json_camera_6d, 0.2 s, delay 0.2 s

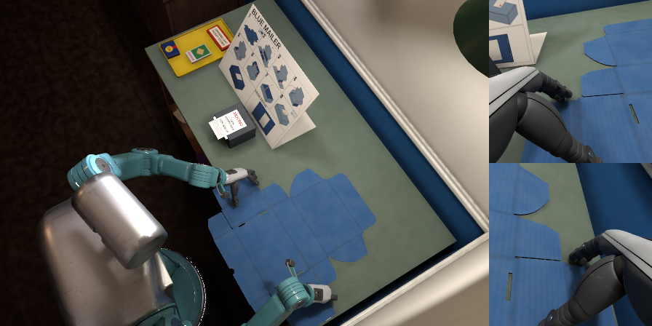R 214 409 1334, -10 29 95, 99 12 7, 96, tips 15 -8 124, 21 102 125, 4 102 125. L 6 103 1455, 33 67 66, -63 68 -38, 95, tips 15 9 124, 21 -100 126, 4 -103 126. Base. Camera 1407, 1 -39 -92
{"right": {"position": [0.214, 0.409, 1.334], "rotation": [0.098, -0.949, 0.301, 0.990, 0.125, 0.070], "gripper": 0.096, "thumb": [0.015, -0.008, 0.124], "index": [0.021, 0.102, 0.125], "middle": [0.004, 0.102, 0.125]}, "left": {"position": [0.006, 0.103, 1.455], "rotation": [0.707, 0.292, -0.644, -0.627, 0.681, -0.379], "gripper": 0.095, "thumb": [0.015, 0.009, 0.124], "index": [0.021, -0.100, 0.126], "middle": [0.004, -0.103, 0.126]}, "base": [0.000, 0.000, 0.000]}

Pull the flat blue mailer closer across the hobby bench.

{"right": {"position": [0.196, 0.365, 1.326], "rotation": [0.087, -0.968, 0.235, 0.985, 0.119, 0.126], "gripper": 0.094, "thumb": [0.015, -0.009, 0.124], "index": [0.021, 0.103, 0.125], "middle": [0.003, 0.099, 0.127]}, "left": {"position": [0.030, 0.085, 1.446], "rotation": [0.706, 0.216, -0.675, -0.624, 0.640, -0.448], "gripper": 0.093, "thumb": [0.015, 0.009, 0.125], "index": [0.021, -0.102, 0.126], "middle": [0.002, -0.097, 0.125]}, "base": [0.000, 0.000, 0.000]}
